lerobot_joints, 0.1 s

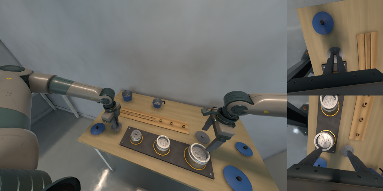R joints 111 48 -120 130 -88 70 -9, 468 -234 144, 0 0 -100, 100 -5 0, 107. L joints 101 58 -121 129 -100 69 -22, 452 304 69, 0 0 -100, 100 -5 0, 12. Torso joints 755. Base. Camera 137 24 641, 75 21 -63, 26 -96 0
{"right_j1.pos": 110.8, "right_j2.pos": 48.0, "right_j3.pos": -119.7, "right_j4.pos": 129.6, "right_j5.pos": -88.3, "right_j6.pos": 70.5, "right_j7.pos": -9.4, "right_grip.pos": 84, "left_j1.pos": 101.4, "left_j2.pos": 58.4, "left_j3.pos": -121.5, "left_j4.pos": 129.4, "left_j5.pos": -99.7, "left_j6.pos": 69.3, "left_j7.pos": -21.9, "left_grip.pos": 9, "t1.pos": 754.6, "forward.pos": 0.0, "left.pos": 0.0, "turn_left.pos": 0.0}

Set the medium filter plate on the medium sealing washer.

{"right_j1.pos": 108.1, "right_j2.pos": 48.1, "right_j3.pos": -120.6, "right_j4.pos": 119.2, "right_j5.pos": -88.0, "right_j6.pos": 69.3, "right_j7.pos": -19.5, "right_grip.pos": 84, "left_j1.pos": 103.3, "left_j2.pos": 50.8, "left_j3.pos": -118.0, "left_j4.pos": 132.3, "left_j5.pos": -95.6, "left_j6.pos": 71.4, "left_j7.pos": -12.8, "left_grip.pos": 5, "t1.pos": 753.9, "forward.pos": 0.0, "left.pos": 0.0, "turn_left.pos": 0.0}
